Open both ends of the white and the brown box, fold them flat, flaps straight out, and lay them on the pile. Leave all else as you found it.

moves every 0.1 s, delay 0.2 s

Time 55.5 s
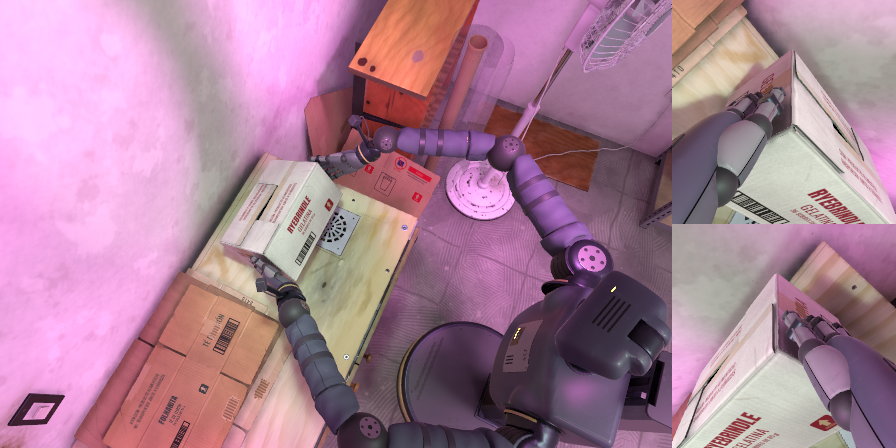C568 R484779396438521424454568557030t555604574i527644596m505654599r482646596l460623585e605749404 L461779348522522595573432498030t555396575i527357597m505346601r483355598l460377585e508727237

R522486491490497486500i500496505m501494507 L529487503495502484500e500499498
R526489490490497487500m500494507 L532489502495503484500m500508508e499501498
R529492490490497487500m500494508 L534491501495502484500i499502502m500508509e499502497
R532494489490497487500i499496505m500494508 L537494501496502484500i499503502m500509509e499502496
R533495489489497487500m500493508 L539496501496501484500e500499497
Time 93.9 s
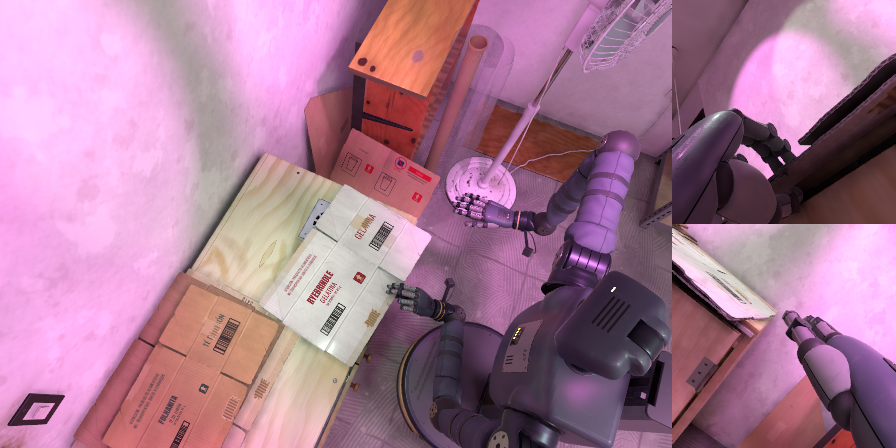C568 R604838392444581518423441524030t555604574i527643597m505654602r482645597l460623585e673742402 L537835333404518522517598496019t515469624i523434625m506435625r490460566l479461560e570828246

Lt502483494i499509497m500509496
Lt502480493i499511497m499511496r500500497l501500497
Lr500500497l501500497
L500498500501500501500i499509497m500508497r500500497
L500487500503500504500t501487495m500509497r500500497l500500498
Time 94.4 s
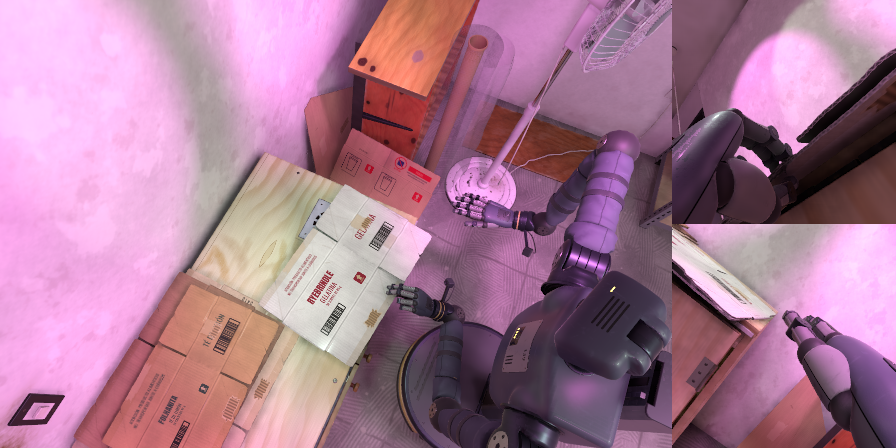C568 R604838392444581518423441524030t555604574i527643597m505654602r482645597l460623585e673742402 L537835333404518522517598496001t516457621i523441624m506441623r490460563l479461557e570828246

L500474500505500508500t501486494i499509497r500500497l500500498
L500463499507500511500t502485494m499509497l500500498
L500457499508500512500m499510496r500499497l500499498e483495503
L500454500508500512500t502485494i498508498m499511495e481493505
L500452500508500512500e482493506
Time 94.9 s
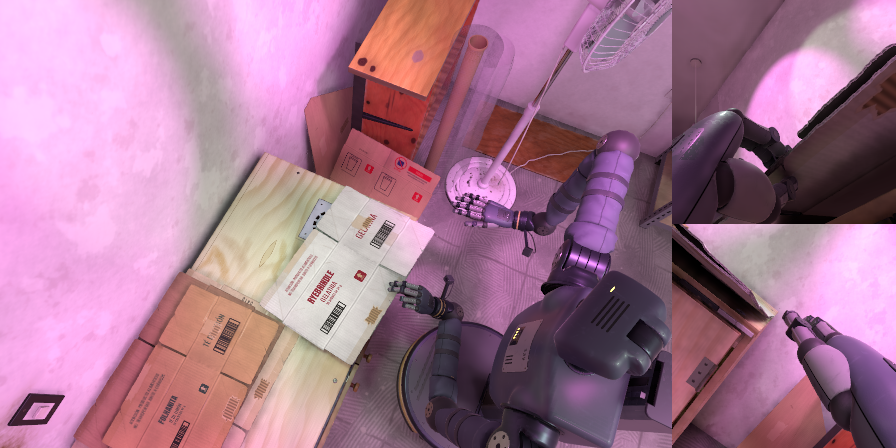C568 R604838392444581518423441524030t555604574i527643597m505654602r482645597l460623585e673742402 L537822333403503523504600504000t515457621i524443624m506441625r490460559l479461553e567827246

L500452500508500512500m500514493r499499499l500499499e482492507
L500455500508500512500e483492507
L500472500505500508500e490495505
Lt505486494i499509496r500498499l500499499e496498502
L500499499501500501500
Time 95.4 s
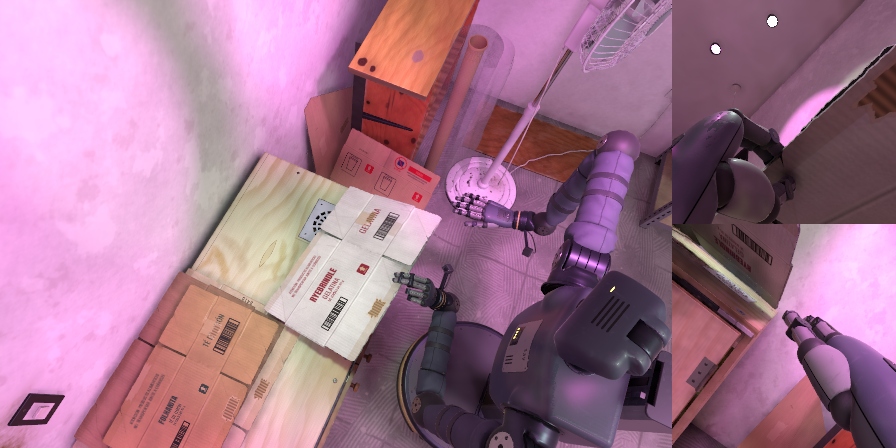C568 R604838392444581518423441524030t555604574i527643597m505654602r482645597l460623585e673742402 L537797333405480522484597518000t514456621i523443625m507440626r490459557l478459551e558823249

hold
hold
Lt505487495m498515492
L499499500
hold
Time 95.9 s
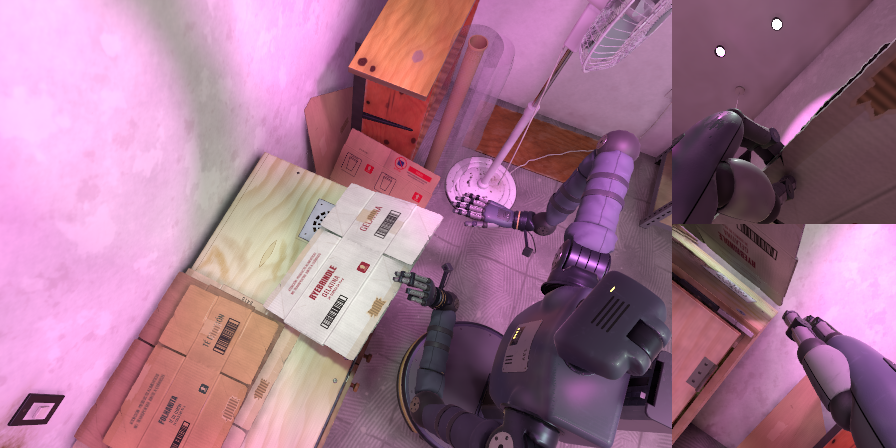C568 R604838392444581518423441524030t555604574i527643597m505654602r482645597l460623585e673742402 L537796333405479522483597518000t514456621i524443624m507440626r490457556l478458551e557823249

hold
hold
L493486485501497501500t506486495m499516491
L485471471501495501500
L481467465500494501500e479497473
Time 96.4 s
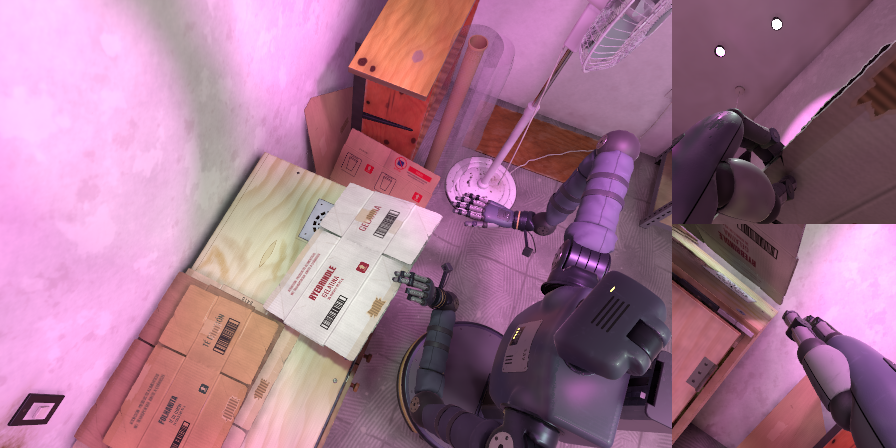C568 R604838392444581518423441524030t555604574i527643597m505654602r482645597l460623585e673742402 L537795333405479522483597518000t514457621i524443624m507441626r490457556l478458551e557823249

L480469465500494501500e479495474
L476474468500495501500e481494475
L471479471501496501500e481492474
L465486473501497502500e480490474
L460492475e480488473
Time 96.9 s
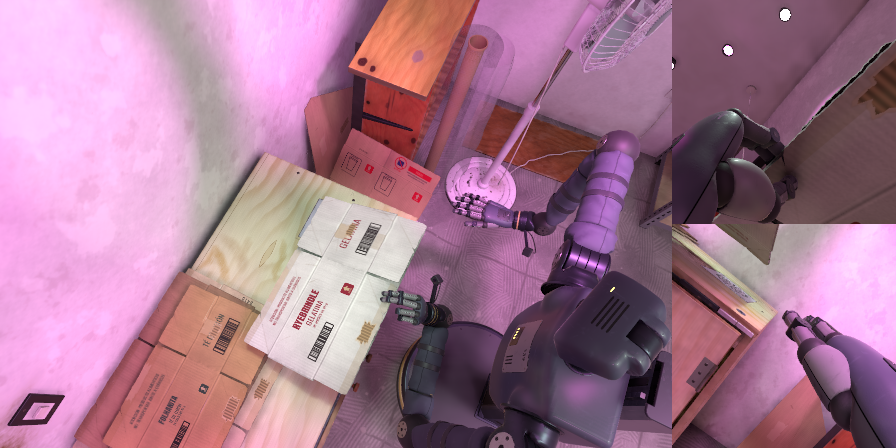C568 R604838392444581517423441524030t555604574i527643597m505654602r482645597l460623585e673742402 L525779314403479512481597516000t515457621i524443624m508441626r490457556l478458551e547821235

L456496477t506486494i498509497m497516490e481487473
L454498478e482486474
L454500478e484485475
L454500478e486485477
L454499478e487485479
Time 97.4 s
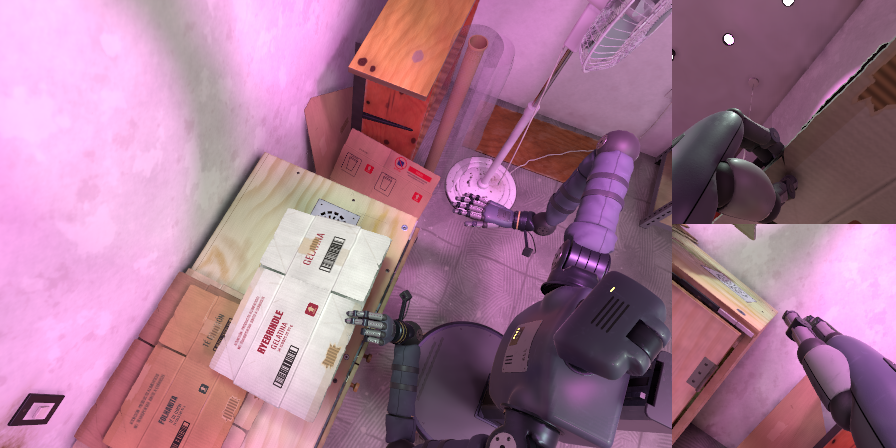C568 R604838392444581517423441524030t555604574i527643597m505654602r482645597l460623585e673742402 L502776301403478510480597516000t515457621i523442625m506442625r490457556l478458551e537814221

L453500478e488485480
L453500478e489485482
L454499478e490485485
L454499478e491486487
L454499478e492486490
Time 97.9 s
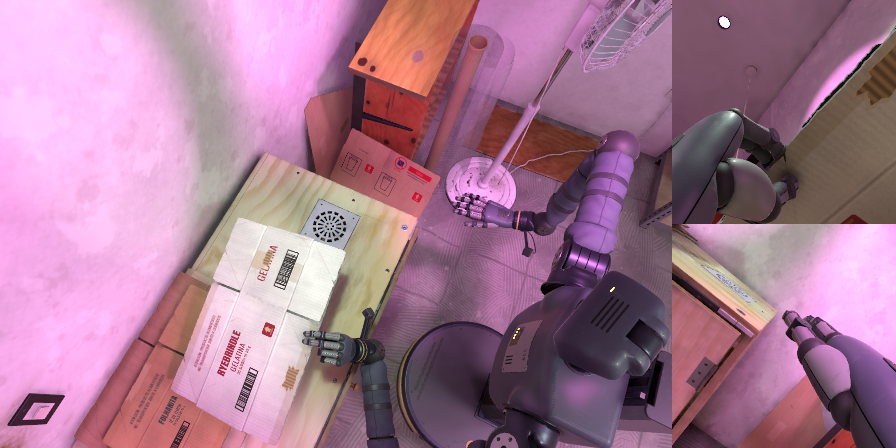C568 R604838392444581518423441524030t555604574i527643597m505654602r482645597l460623585e673742402 L476776289403478510480597516000t516457621i523442625m505443624r490457556l478458551e530806209

L454500478e492487492
L454500478t505486494i498511495m500513492e492488495
L454500478e492489498
L454499478e492489501
L454499478e491490504
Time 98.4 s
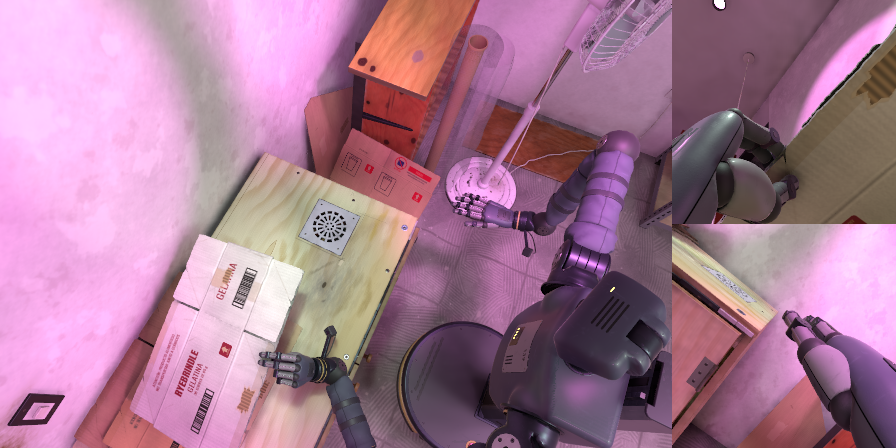C568 R604838392444581518423441524030t555604574i527643597m505654602r482645597l460623585e673742402 L450776277403478510480597516000t516457621i523442625m506443624r490457556l478458551e525799204

L454499479e491490507
L454499479e490490511
L458502480500499499500e491490513
L475512488497499494500
L494523496494500488500
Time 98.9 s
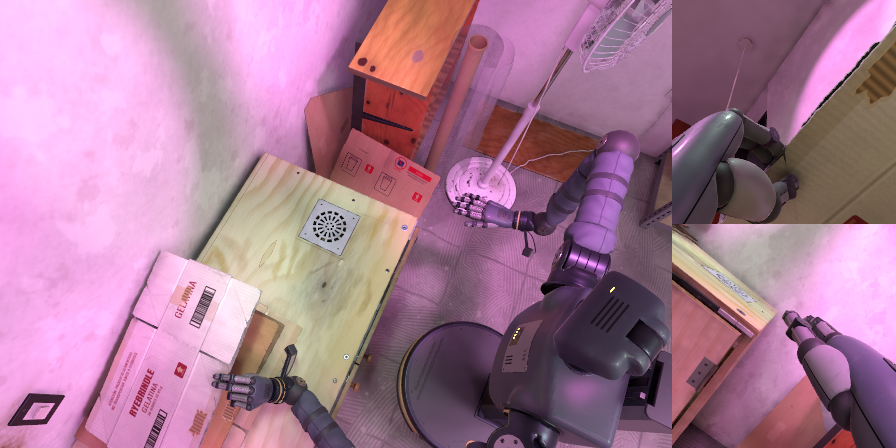C568 R604838392444581518423441524030t555604574i527643597m505654602r482645597l460623585e673742402 L424776264403478510480597516000t517457621i523442624m506443624r490457556l478458551e520793207

L504529499493500485500t504487495i498511496
L506528498493500485500
L508528497493500486500
L510529496493500486500
L511529495493500485500e508497480
